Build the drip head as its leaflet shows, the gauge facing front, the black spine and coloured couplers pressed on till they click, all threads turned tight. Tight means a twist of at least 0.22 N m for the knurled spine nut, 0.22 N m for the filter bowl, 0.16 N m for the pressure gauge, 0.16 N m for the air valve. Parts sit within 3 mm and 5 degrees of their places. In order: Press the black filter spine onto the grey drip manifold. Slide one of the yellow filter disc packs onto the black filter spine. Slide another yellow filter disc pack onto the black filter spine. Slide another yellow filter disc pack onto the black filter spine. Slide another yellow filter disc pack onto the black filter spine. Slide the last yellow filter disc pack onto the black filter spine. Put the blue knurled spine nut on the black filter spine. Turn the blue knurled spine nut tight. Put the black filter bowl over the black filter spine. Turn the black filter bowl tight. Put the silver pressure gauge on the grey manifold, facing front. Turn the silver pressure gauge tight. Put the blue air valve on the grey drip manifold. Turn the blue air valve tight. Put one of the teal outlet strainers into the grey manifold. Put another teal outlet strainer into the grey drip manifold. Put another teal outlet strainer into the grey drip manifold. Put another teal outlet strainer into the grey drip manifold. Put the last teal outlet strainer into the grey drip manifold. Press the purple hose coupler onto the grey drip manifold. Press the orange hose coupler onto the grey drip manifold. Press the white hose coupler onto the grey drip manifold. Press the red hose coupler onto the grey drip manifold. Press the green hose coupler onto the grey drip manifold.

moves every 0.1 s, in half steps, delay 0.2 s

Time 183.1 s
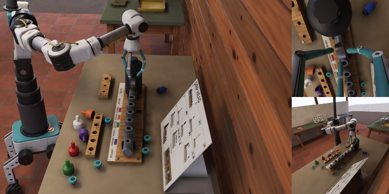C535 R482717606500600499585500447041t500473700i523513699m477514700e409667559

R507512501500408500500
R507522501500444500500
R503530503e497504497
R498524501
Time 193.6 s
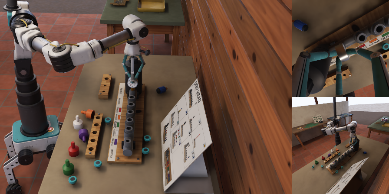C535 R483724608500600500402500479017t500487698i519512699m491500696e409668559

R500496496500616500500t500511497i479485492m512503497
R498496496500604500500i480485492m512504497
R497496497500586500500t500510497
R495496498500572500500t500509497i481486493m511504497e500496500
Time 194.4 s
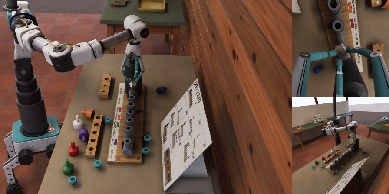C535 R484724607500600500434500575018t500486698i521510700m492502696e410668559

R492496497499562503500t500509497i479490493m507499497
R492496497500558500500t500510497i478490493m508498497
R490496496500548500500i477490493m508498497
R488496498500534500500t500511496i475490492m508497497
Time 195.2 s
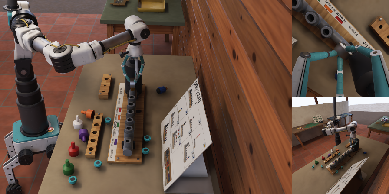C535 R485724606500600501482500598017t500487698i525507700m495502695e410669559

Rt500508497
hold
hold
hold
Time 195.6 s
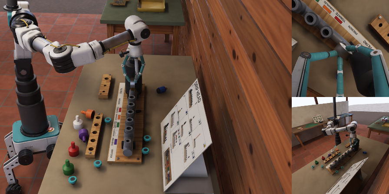C535 R485724606500600501482499598017t500487698i526507700m496502695e410669559

R494490500i476492493
R494468500t500505498i478493494m501501500
R494440502t500498500i486498497m493505502
R493416503t500490502i494502499m485510504
R493414503t500488502i496504499m484510504
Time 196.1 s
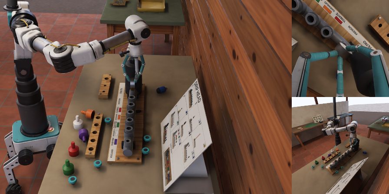C535 R485718606500600501482499598017t500487697i521507700m492504696e410668560

R496448502
hold
hold
R498496501
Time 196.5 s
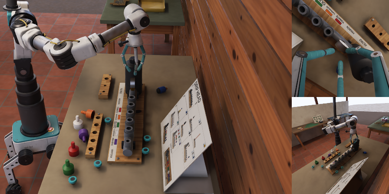C535 R484710606500600501483499598037t500475700i521512699m479512699e412665561

Ri500501500
B500499499
B502493492
B505481479
B508467465
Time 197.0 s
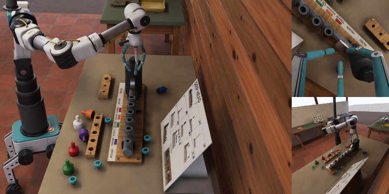C535 R484709604500600500483500599037t500475700i521513700m479513699e411665559

B510456454
B511449446
B512447442
B512448442
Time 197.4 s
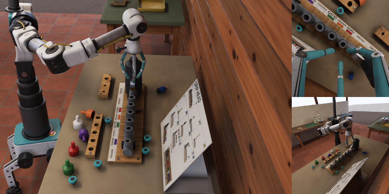C535 R483709573500600500494500600037t500475700i521513700m479513699e403665532

B510453447
B508462456
B506473468
B504485482
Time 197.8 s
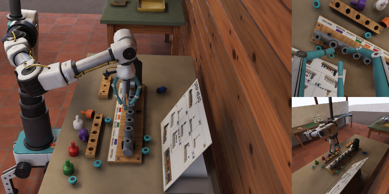C535 R474711525500600501511499599037t500475700i521513700m479513699e390665502

hold
hold
hold
hold
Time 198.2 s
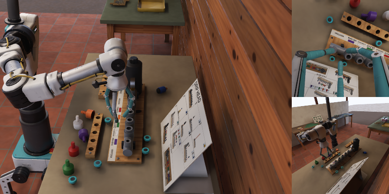C535 R470709515500600500516499599037t500475700i521513700m479513699e387665497

R497502493
hold
hold
hold
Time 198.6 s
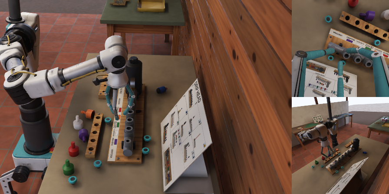C535 R470709515500600500516500599037t500475700i521513700m479513699e387665497

hold
hold
R497468503t500495500i505503500m495503500
R498438505
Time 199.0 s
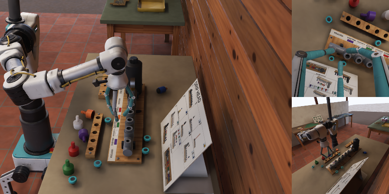C535 R470710515500600501516499599037t500475700i521513700m479513699e387665496

R499404509t500496500i504502500m496502500
R501386513500498500500
R505370524500496500500e520408528
R510360535500494500500e515378537
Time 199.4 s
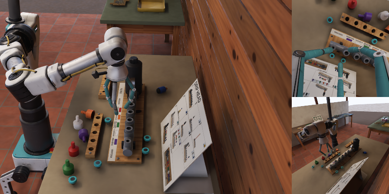C535 R470696516501600501515499599048t500470700i526515700m474515700e390660499

R516358554499492498500e517372547
R521362573500490496500e525384557
R530392596500486496500e530402563
R540422613502484495500e534412568
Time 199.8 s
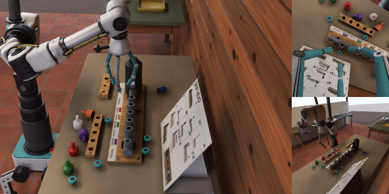C535 R474669526502600501510499600048t500470700i526515700m474515700e394639507

R544452629502480495500e540436566
R546474639501480493500
R547490643501478493500
R550498644501478493500
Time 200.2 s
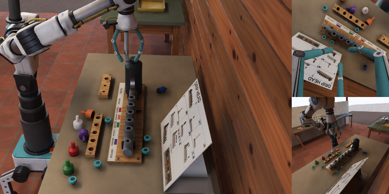C535 R481661546504600502499498600048t500470700i526515700m474515700e401625519

R547498643502478495500
R547498643504478494500
R548498645503478492500
R548498645501478493500
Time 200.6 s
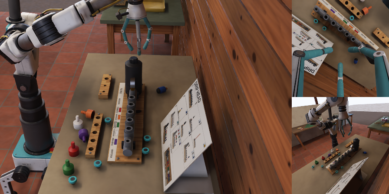C535 R491661571507600504485497599048t500470700i526515700m474515700e412623532

R548498645501478493500e552492596
R548498645501478493500
R546502641501478491500
R546510641501480491500
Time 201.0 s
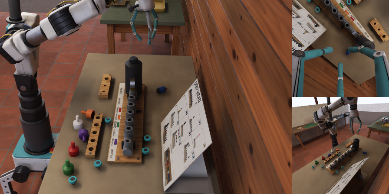C535 R501661597510599506472497596048t500470700i526515700m474515700e423621550

R543536632501482493500
R540566620501482493500
R531598598500486494500
R525618576500488496500
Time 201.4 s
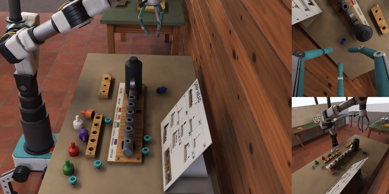C535 R511669624513599507459499591048t500470700i526515700m474515700e431624568

R516632556500492496500
R514638544501492497500
R509642533501494497500
R507646527501496497500
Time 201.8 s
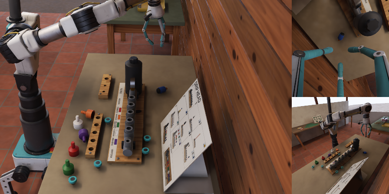C535 R515693634514599508454500589048t500470700i526515700m474515700e436634571

R504648520
R500648517501498497500
R501644513
R499640509
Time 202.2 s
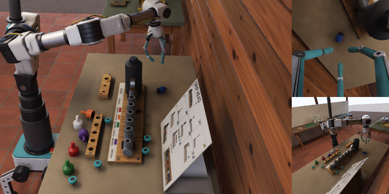C535 R516720637515599508452500588048t500470700i526515700m474515700e440646569

R498622505
R497600503
R497564503
hold
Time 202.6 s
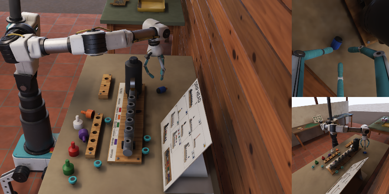C535 R516742638515598508452500588048t500470700i526515700m474515700e443657568

hold
hold
hold
hold
R498498501
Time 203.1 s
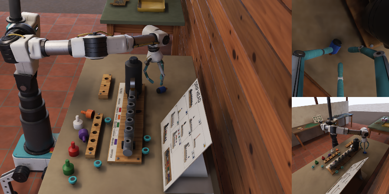C535 R516744638516598508452500588048t500470700i526515700m474515700e443659568

R497498499
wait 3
Rt500494500i497498500m503498500
Rt500486501i491495500m509495500
Rt500486501
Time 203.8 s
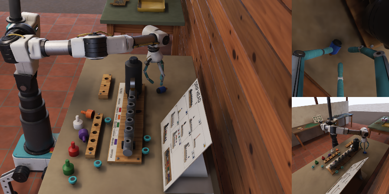C535 R516744638516598508452500588048t500466700i525514700m475514700e443659568

Rt500487500
Rt500489499
hold
hold
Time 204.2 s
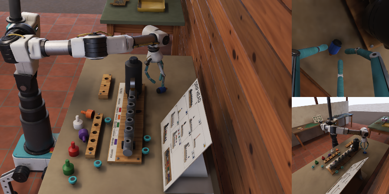C535 R516744638516598508452500588049t500449700i517510700m483510700e443659568

hold
hold
R502520504
R504544505500498500500
R507560506
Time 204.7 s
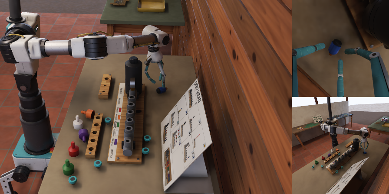C535 R516745638516598509452500588050t500447700i517510700m483510700e443660568

R507556506
R504536505
hold
hold
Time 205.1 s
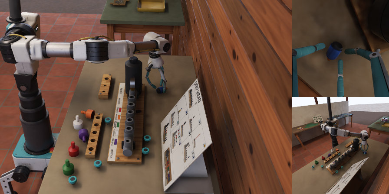C535 R518756638515598509451500587050t500447700i517510700m483510700e444666570

hold
Rt500513500i490494500m510494500
Rt500521500
Rt500520500
Rt500517500
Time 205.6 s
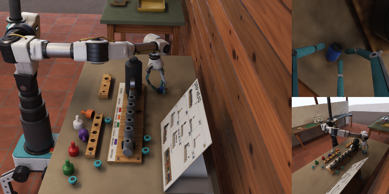C535 R518756638515598509451500587038t500454700i513507700m487507700e444666570

Rt500520499i496495499m504496499
Rt500520498i494491498m506492498
Ri492486496m507487497
Ri491481493m508482494
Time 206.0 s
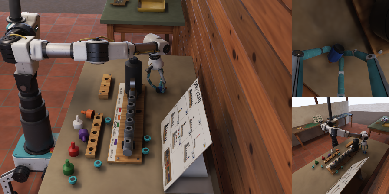C535 R518756638515598509451500587028t500466701i509510701m491510701e444666570

Ri490477491m509478492
Ri490475491m509476491
hold
hold
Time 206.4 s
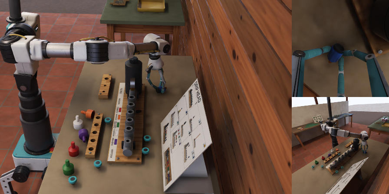C535 R518756638515598509451500587026t500462702i509504700m492505699e444666570

hold
R499468503
R498436501
R498394501
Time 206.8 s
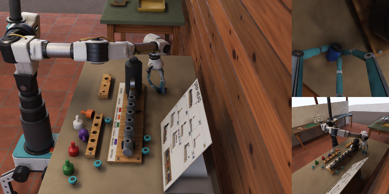C535 R518756638515598509451500587026t500459703i509501699m492501698e444665570

R495370498498498501500
R494352496496496500500
R492348490495494498500
R489348483492494497500
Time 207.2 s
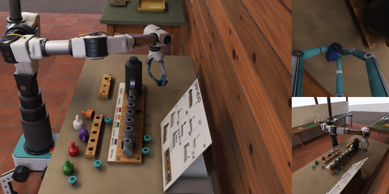C535 R518734638516598508451501587026t500459703i509501699m492501698e443655569

R487350473490490496500
R482354462486486493500
R477360449481480490500e466420481
R469376428473474487500e462420470
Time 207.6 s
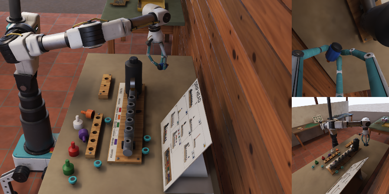C535 R516710634518598504447506584026t500459703i509501699m492501698e439641568

R463396409464466486500e453426454
R457430390458460487500
R452460377452456487500
R448484368446454490500
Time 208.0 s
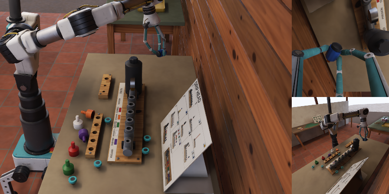C535 R511688616527596489432527568026t500459703i509501699m492501698e430627559

R448496366442454491500
R448500366441456494500
R446502367440458496500e438476426
R448502366439460499500
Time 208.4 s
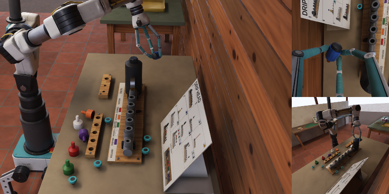C535 R503686590540586467420550533026t500459703i509501699m492501698e419621543

R448502366436462502500
R448504366435466505500
R449506363434468507500e435498436
R447504364434470507500e435510431
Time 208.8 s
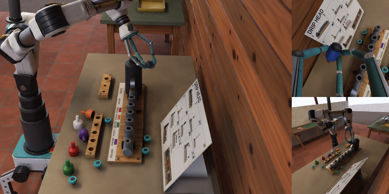C535 R495685567549572450417555496026t500459703i509501699m492501698e407618530

R447504364433472510500e436530422
R450510365432476513500e444558415
R452522366432480514500e446582410
R454544372434484514500e448588415
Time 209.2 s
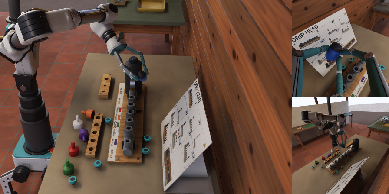C535 R486685541557550435418541460026t500459703i508501699m492501698e395622516

R456568382440488511500e458596429
R463598405450492510500e478594446
R473620427460496508500
R480634452473498507500
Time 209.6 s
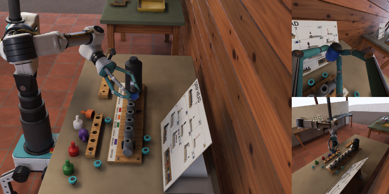C535 R479693517561528426421514441026t500459703i508501699m492501698e387639503

R486634471482498503500
R490616487490498502500e554550515
R494590496e549532519
R496552500e533512517
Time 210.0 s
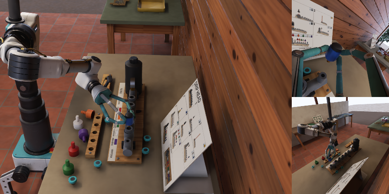C535 R475717507561518423422501438026t500459703i508501699m492501698e395649503

Re511504506
hold
hold
hold
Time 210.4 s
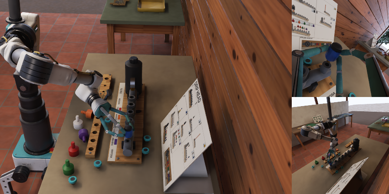C535 R475726507562517423422500438026t500459703i508501699m492501698e400651506

R496504502502500499500
R494512500e502506499
R494520500502500499500e508504503
R496520502e514506507
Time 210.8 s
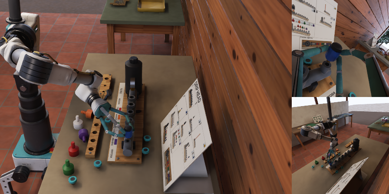C535 R475727507562518423422501438026t500459703i508501699m492501698e399651506

R499514503
hold
R499500503
R499500503501500502500
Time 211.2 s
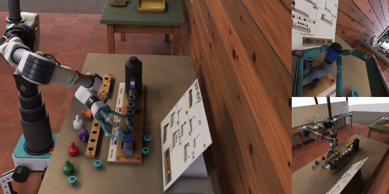C535 R475730507562518423422501438026t500459703i509501699m492501698e402652507

hold
hold
Rt500488499i512507500m488507500
Rt500477499i511506498m489506498
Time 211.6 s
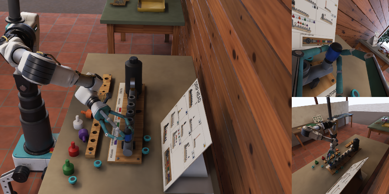C535 R475730507561518423422501438026t500459703i509501699m492501698e402652507

Rt500474499i509506497m491505497
Rt500485498i512508499m488508499
Rt500505499i505506502m494506503
Rt500512499i502504503m497504504
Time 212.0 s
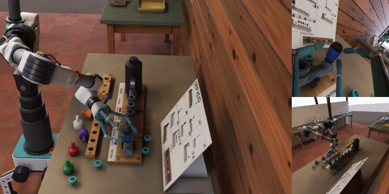C535 R475731507561519423422501438060t500434701i520508696m481507696e402652507

Rt500512499i497501502m502501502
Rm503500501
Rt500503499
hold
